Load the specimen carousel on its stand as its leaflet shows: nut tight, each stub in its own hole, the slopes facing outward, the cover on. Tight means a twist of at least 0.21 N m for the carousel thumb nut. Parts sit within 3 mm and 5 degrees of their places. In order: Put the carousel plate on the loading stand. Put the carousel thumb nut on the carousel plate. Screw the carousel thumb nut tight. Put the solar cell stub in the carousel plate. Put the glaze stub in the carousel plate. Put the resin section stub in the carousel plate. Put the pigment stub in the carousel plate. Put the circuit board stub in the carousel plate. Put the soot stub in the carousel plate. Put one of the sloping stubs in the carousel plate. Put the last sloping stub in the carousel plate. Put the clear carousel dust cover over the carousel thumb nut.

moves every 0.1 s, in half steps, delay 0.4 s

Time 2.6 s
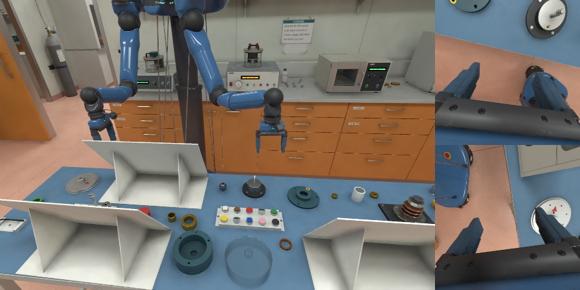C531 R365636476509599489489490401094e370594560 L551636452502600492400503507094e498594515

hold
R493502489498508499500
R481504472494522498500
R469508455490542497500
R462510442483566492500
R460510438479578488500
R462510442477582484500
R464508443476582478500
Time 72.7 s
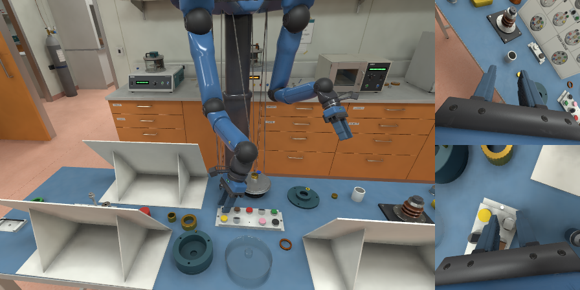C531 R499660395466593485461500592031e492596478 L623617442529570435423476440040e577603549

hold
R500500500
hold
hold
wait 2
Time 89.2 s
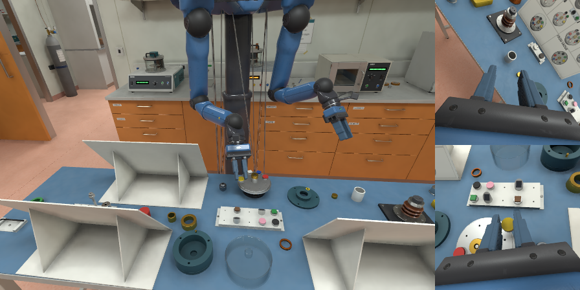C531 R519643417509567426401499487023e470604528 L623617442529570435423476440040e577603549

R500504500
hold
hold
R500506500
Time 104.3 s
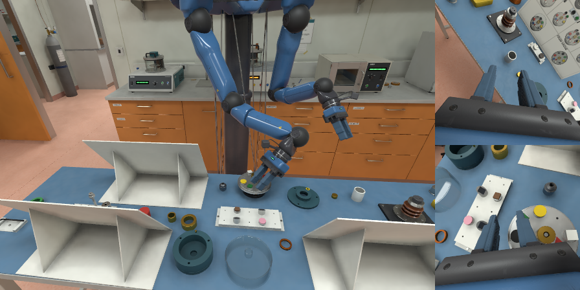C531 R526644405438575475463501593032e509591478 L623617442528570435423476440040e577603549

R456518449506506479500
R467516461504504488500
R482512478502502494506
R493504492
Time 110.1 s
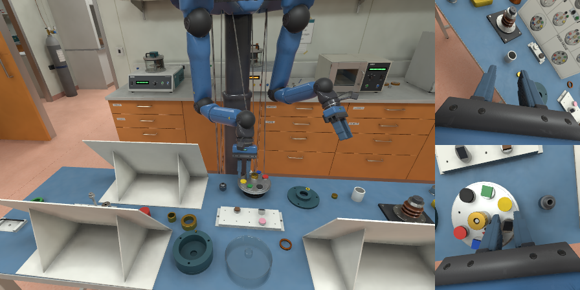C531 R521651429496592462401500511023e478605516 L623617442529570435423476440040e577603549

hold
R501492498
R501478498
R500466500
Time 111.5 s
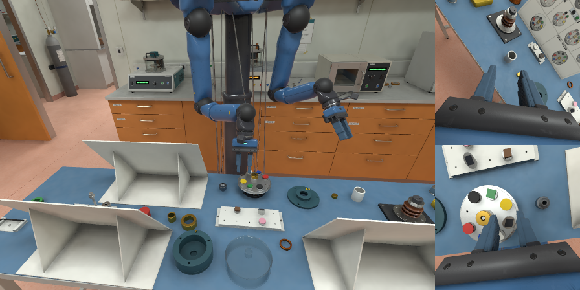C531 R521644429496593462401500511032e479605515 L623617442529570435423476440040e577603549

R524510432518584474500
R522514438519586477500
R521516442518586481506
R521518442518588484500
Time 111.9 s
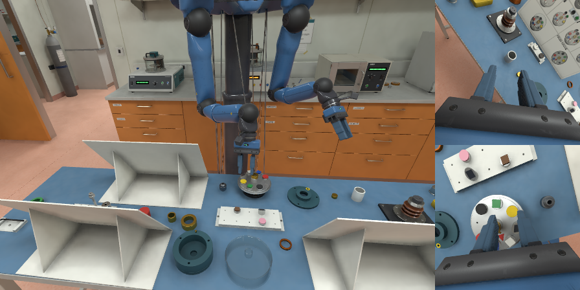C531 R524642420496595470409509541035e487604501 L623617442529570435423476440040e577603549

R523520439518588487500
R522522438517580491500
R518524448512558494500
R512522463507534498500
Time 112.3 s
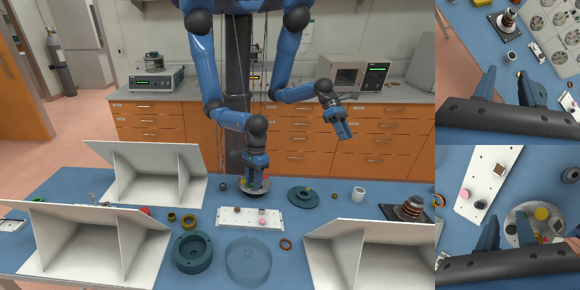C531 R529646406498599487456511589031e495597482 L623617442529570435423476440040e577603549

R507512482503516500500
hold
hold
hold
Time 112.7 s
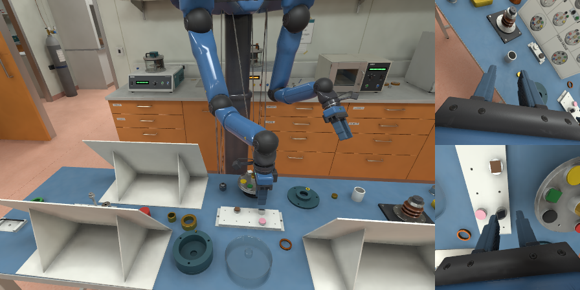C531 R533652393500600499508501600031e501586465 L623617442529570435423476440040e577603549

hold
hold
R498526499
R498546499
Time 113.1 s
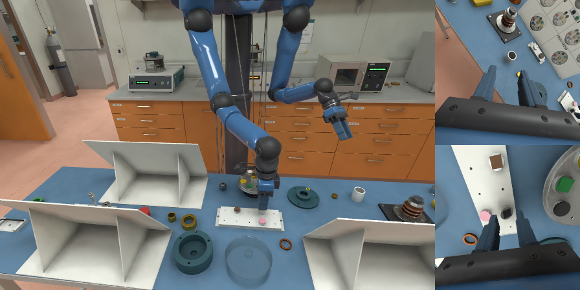C531 R534652392500600500512500599031e501586465 L623617442529570435423476440040e577603549

R498542499
R500528500
R500514500
hold
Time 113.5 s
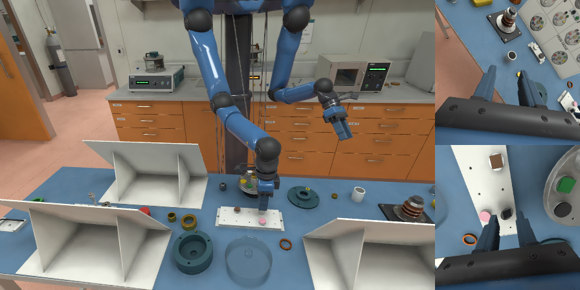C531 R534656392500600500512500599031e501585464 L623617442529570435423476440040e577603549

hold
R500500500500500500469
hold
hold
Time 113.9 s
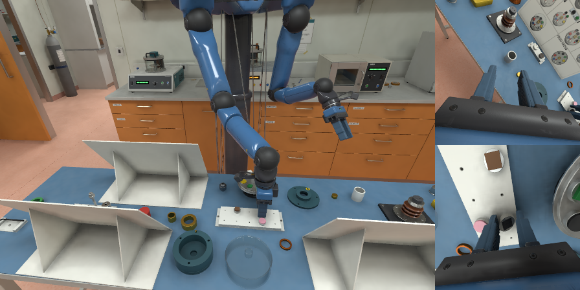C531 R534662392500600500512500599031e502584463 L623617442529570435423476440040e577603549

hold
hold
hold
hold
hold
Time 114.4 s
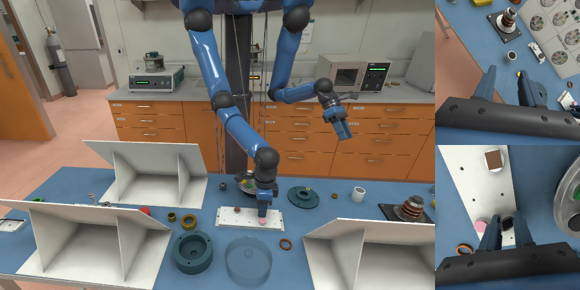C531 R534662392500600500512500599023e502584463 L623617442529570435423476440040e577603549

R500484500
R500468503500504500500
R502458507500524500500
R504454514500546500500
R505460522500560500500
R509468527500568500500
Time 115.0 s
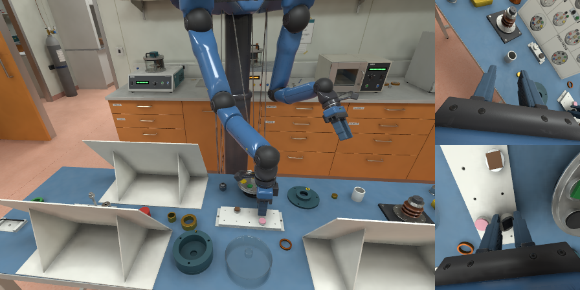C531 R534658392500600500513500599023e501585464 L623617442529570435423476440040e577603549

R509476530502570501500
R509480530502570501500
R508486532500568500500
R509488530500568500500
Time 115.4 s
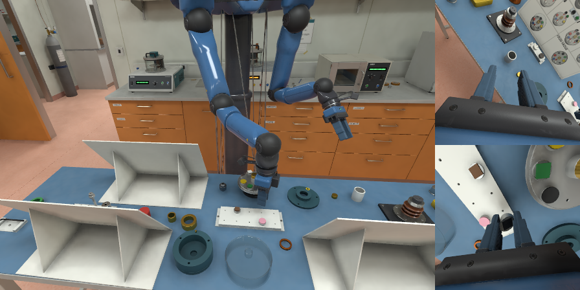C531 R535650396500600499553501585023e500589469 L623617442529570435423476440040e577603549

R509490533501570498500
R511492534501570498500
R511496534500570500500
R511496534500570500500
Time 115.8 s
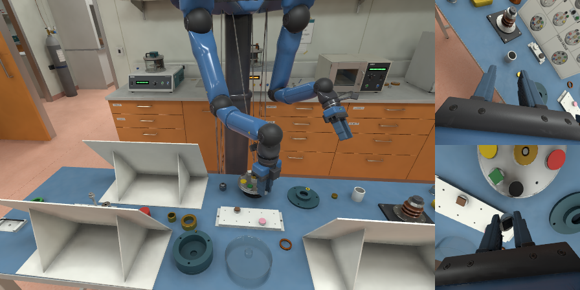C531 R537646403500600500589501546023e500592474 L623617442529570435423476440040e577603549

R510500539500568500500
R512502540500566500500
R511510537500556500500
R511518532500540500500
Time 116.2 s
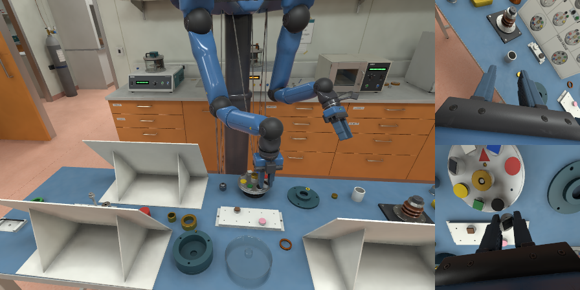C531 R539645411500600500600500493023e499595479 L623617442529570435423476440040e577603549

R505520517500522500500
R501520506
R500512500
R500504500
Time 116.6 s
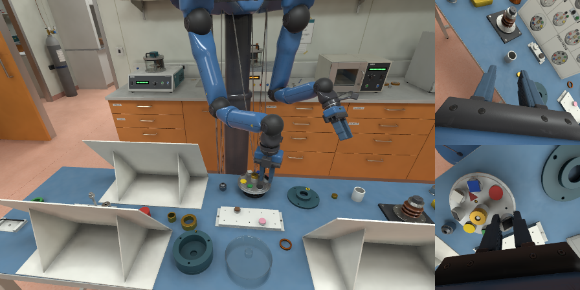C531 R542647419500600500588500453023e498597485 L623617442529570435423476440040e577603549

hold
hold
R500506500500502500500
R500512500
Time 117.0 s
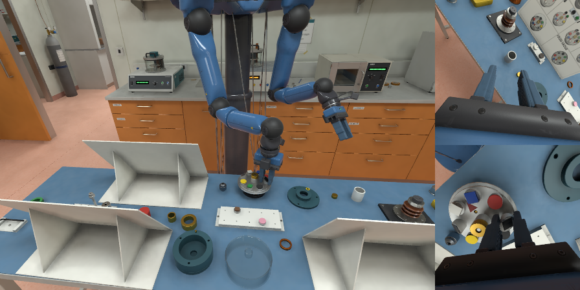C531 R542650419500600500587500450023e498598486 L623617442529570435423476440040e577603549

R500516500501502498500
R500516500
R500508500500502500500
hold
hold
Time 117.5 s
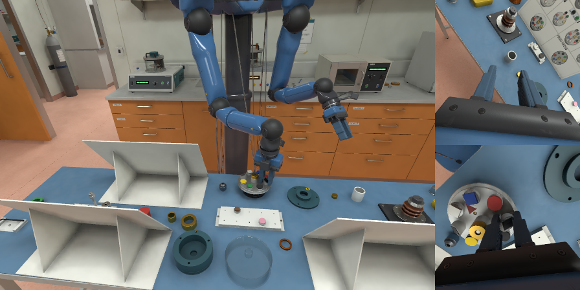C531 R542652419500600500586500450023e498598486 L623617442529570435423476440040e577603549

hold
R500504500500500500514
R500504500500500500509
hold
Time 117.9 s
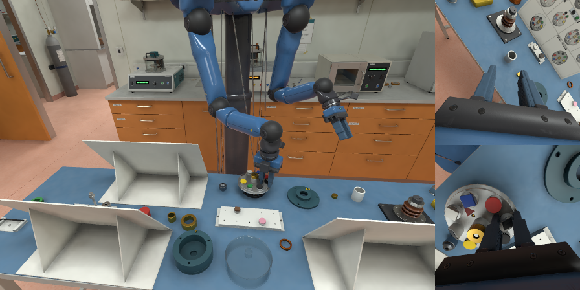C531 R542653419500600500586500449023e498598486 L623617442529570435423476440040e577603549

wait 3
R500492500
R500478500
R500468500
R500464500
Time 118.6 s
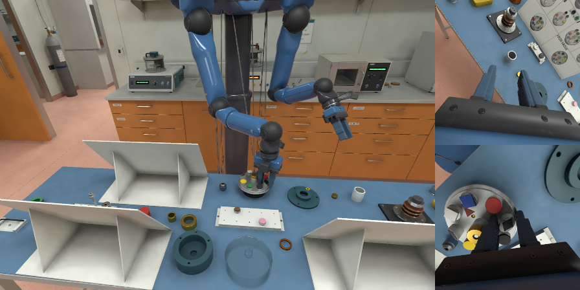C531 R542653419500600500586500448032e498598486 L623617442529570435423476440040e577603549

R500472500
R500486500
hold
hold
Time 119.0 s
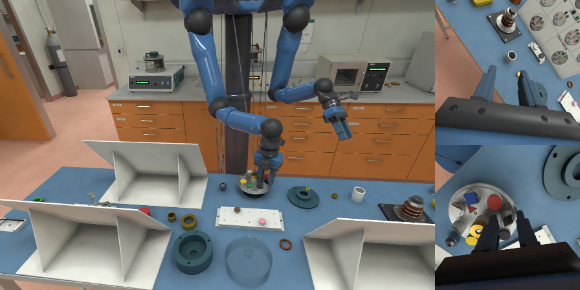C531 R542648419500600500586500449032e498598486 L623617442529570435423476440040e577603549

R493488479497508498538
R487478456493522497500
R477476430486544489500
R470480409481566482500
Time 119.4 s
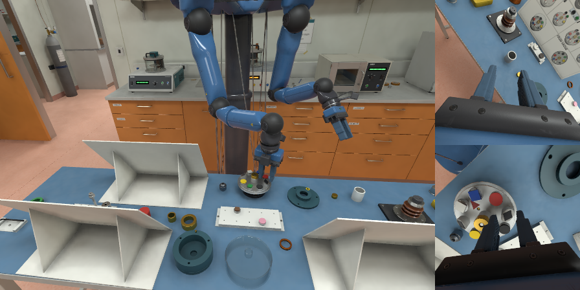C531 R542645419500600500586500449032e498598485 L623617442529570435423476440040e577603549

R467482400479580475500
R469486401477586468500
R469488404479586463500
R471490408482584455500
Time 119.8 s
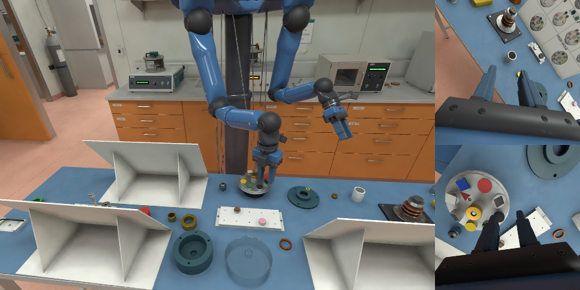C531 R538641408506599492570490429038e497596481 L623617442528570435423476440040e577603549

R474490408486582450500
R472492406488580447500
R469494404491578441500
R468496403493574438500
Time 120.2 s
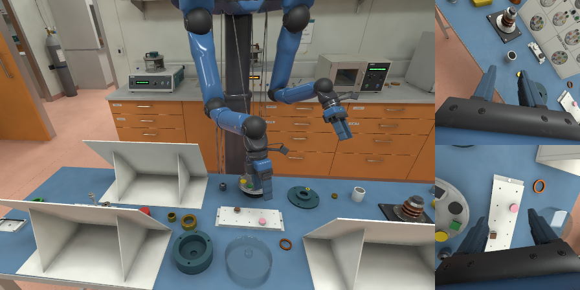C531 R532638386518593469508468406070e492595477 L623617442529570435423476440040e577603549

R468498403495564439500
R470502407495554445500
R475510429497536462500
R483516453499518479500
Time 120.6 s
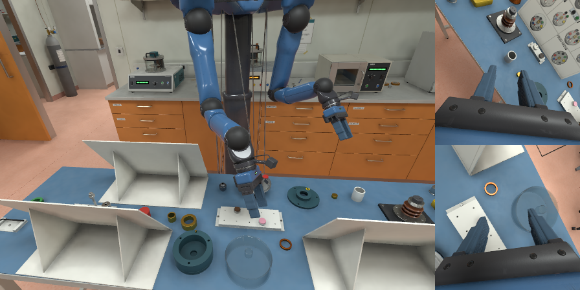C531 R525637365530580448440473424070e488593472 L623617442528570435423476440040e577603549

R492512478
hold
hold
hold
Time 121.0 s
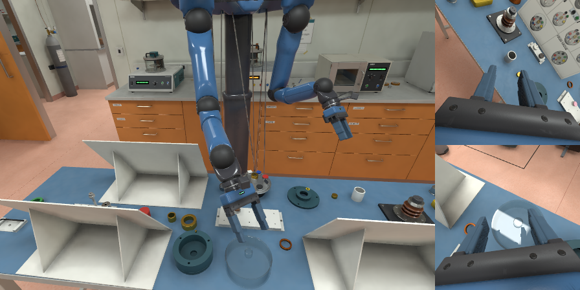C531 R519638347536568436413498450070e486587462 L623617442529570435423476440040e577603549

hold
hold
R498510496506508502470
R495520493512516504500
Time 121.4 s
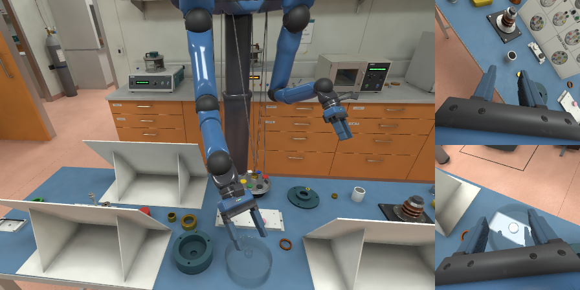C531 R518639345536567435413500451070e486586461 L623617442529570435423476440040e577603549

R493524492511516506500
R492524494511516506500
R495524496507510503500
R498524499
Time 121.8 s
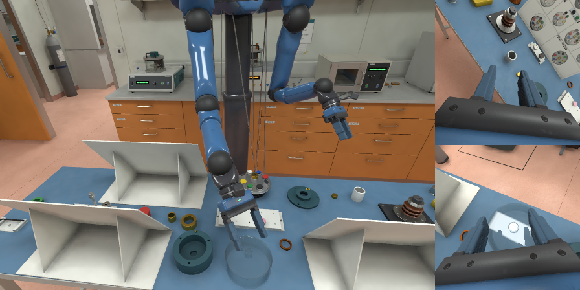C531 R518641344533569436411500455070e487585459 L623617442529570435423476440040e577603549

R499528502
R499524502
R500514500
hold
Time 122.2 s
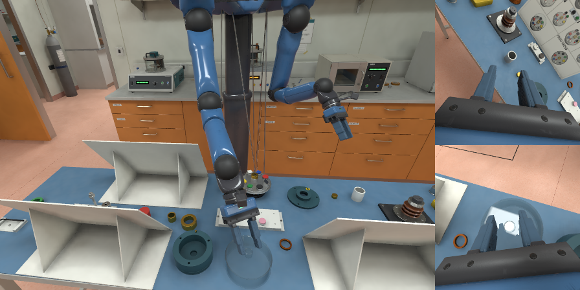C531 R517646343525574438407500463040e489581455 L623617442529570435423476440040e577603549

hold
R500498503500500500460
hold
hold
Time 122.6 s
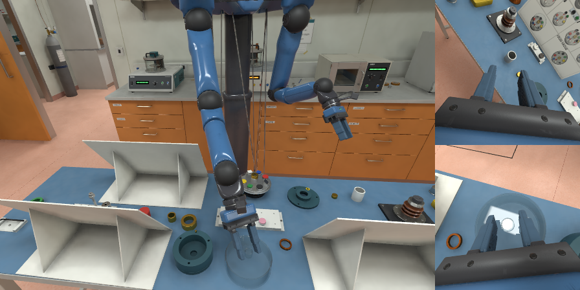C531 R517651343525574438407500463040e489580454 L623617442529570435423476440040e577603549

R500500500
hold
hold
hold
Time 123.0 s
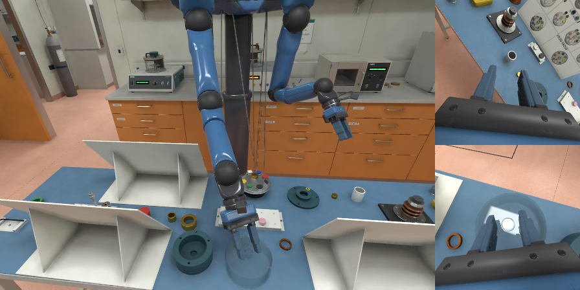C531 R517651343525574438407500463040e489580454 L623617442529570435423476440040e577603549

hold
hold
hold
R500478500
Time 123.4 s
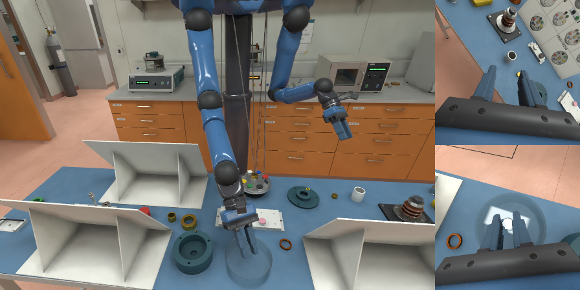C531 R517651343525574438407500463021e489580454 L623617442529570435423476440040e577603549

R501458506
R506450531500498500500
R511452560500494500500
R516456582500490500500
R519460595500488500500
R523466600498486499500
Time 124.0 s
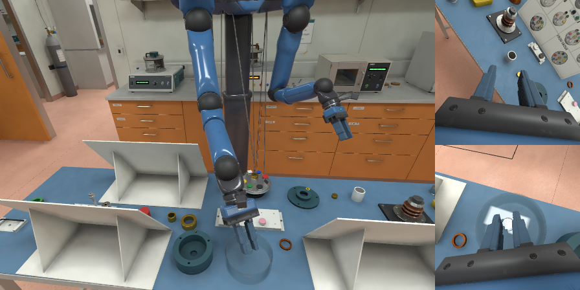C531 R517644346525574438407500463021e488585460 L623617442529570435423476440040e577603549

R524470601498482499500
R521472601500482500500
R523474603500482500500
R523476603501482498500
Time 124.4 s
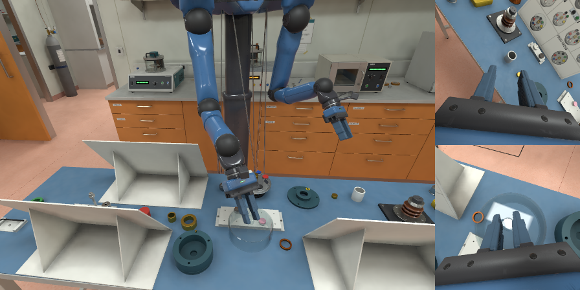C531 R521635366530574440411500455021e486597479 L623617442529570435423476440040e577603549

R523476603501482498500
R524480604500482500500
R523484606500482500500
R523490603501484498500
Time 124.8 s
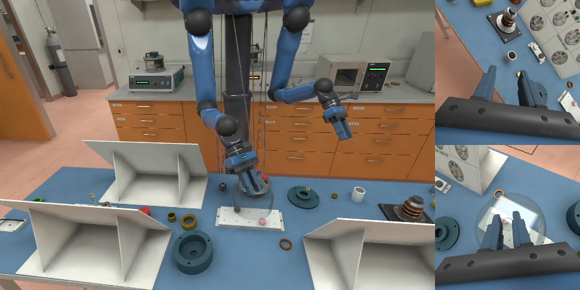C531 R526629389538574445418500443021e483603497 L623617442529570435423476440040e577603549

R521498596501488498500
R515508574500492500500
R511518547
R505526522
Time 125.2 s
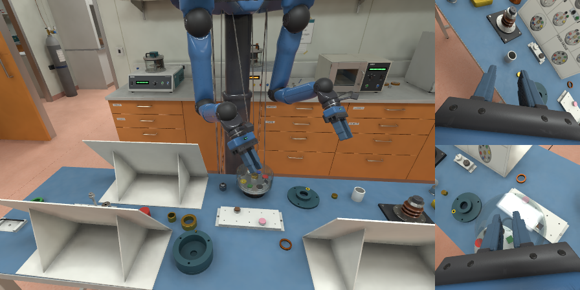C531 R531625412544574450425500434021e479605514 L623617442529570435423476440040e577603549

R501526506501498498500
R500516500
hold
hold
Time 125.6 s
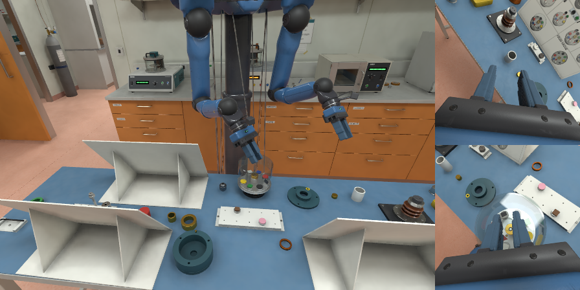C531 R533629424546574451428500431021e475605523 L623617442529570435423476440040e577603549

hold
hold
R500512500
R500526500
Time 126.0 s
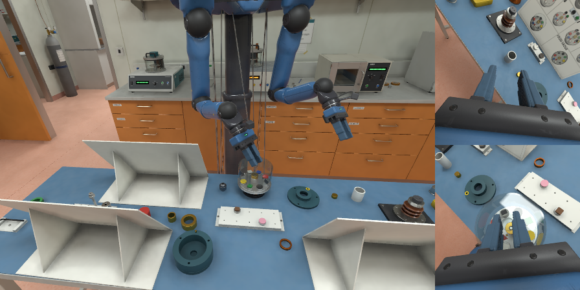C531 R533631424547574452428501430021e475605523 L623617442529570435423476440040e577603549

R500530500497500500500
R500528500
R500524500
R500520500
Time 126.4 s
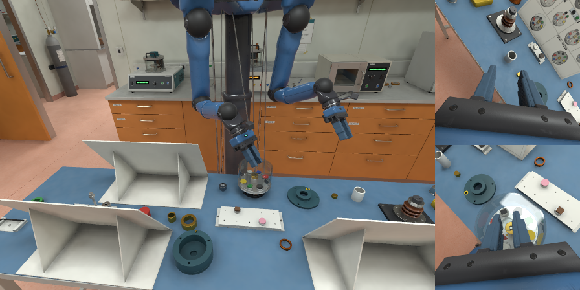C531 R533634424547574452428501430021e474605524 L623617442529570435423476440040e577603549

R499512502
R500504500
R500504500
hold
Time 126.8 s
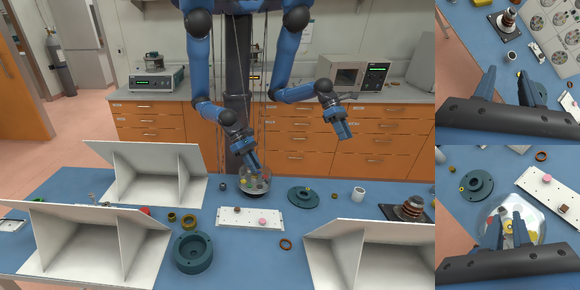C531 R533640424547574451428500430021e474605525 L623617442529570435423476440040e577603549

R500504500502500501523
hold
hold
hold
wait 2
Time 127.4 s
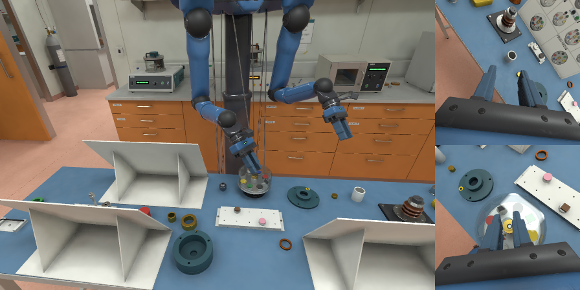C531 R533640424547573451428500430021e474605525 L623617442529570435423476440040e577603549

R500498500
R500488500
R500476500
R500472500
R500470500500500500540
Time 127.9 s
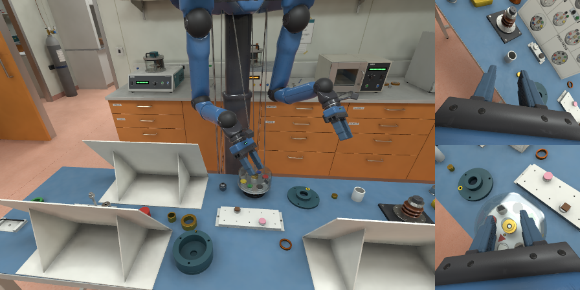C531 R533640424547574452428500430044e474605525 L623617442529570435423476440040e577603549

R500456500500500500540
R498440503500500500540
R491426508500500500540
R486422514500500500537
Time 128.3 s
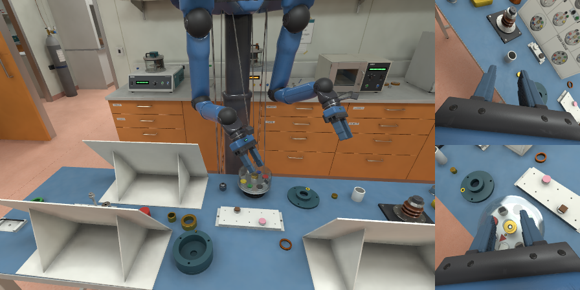C531 R533636424547574452428500430044e474605525 L623617442529570435423476440040e577603549

R478430524
R473442530
R472462529
R476480524
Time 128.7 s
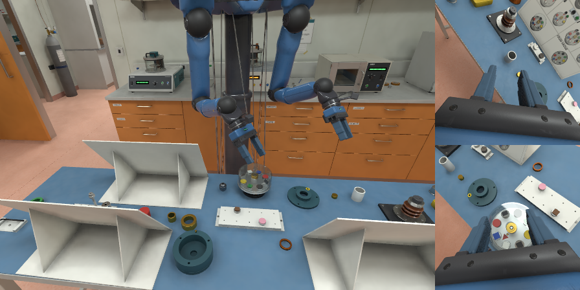C531 R532621425547574451428500431078e475605523 L623617442529570435423476440040e577603549

R487492513
hold
hold
hold
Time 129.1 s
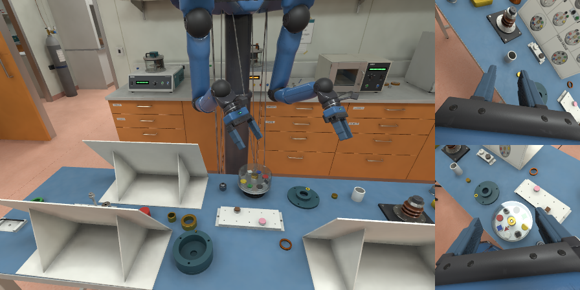C531 R526610431547574451428500430094e474604526 L623617442529570435423476440040e577603549

hold
hold
hold
hold
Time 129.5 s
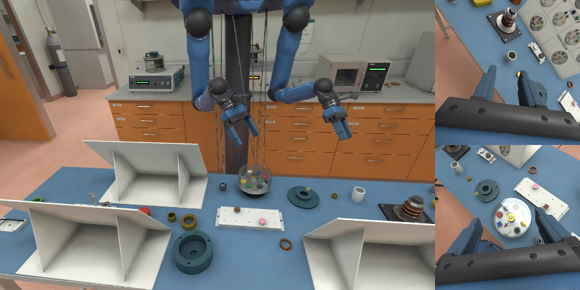C531 R525610432547574451428500430094e474604527 L623617442529570435423476440040e577603549

hold
hold
hold
hold
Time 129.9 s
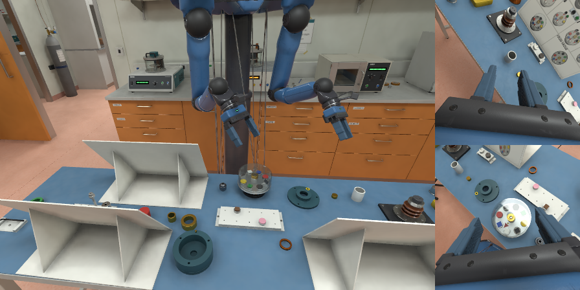C531 R525610432547574451428500430094e474604527 L623617442529570435423476440040e577603549

hold
hold
hold
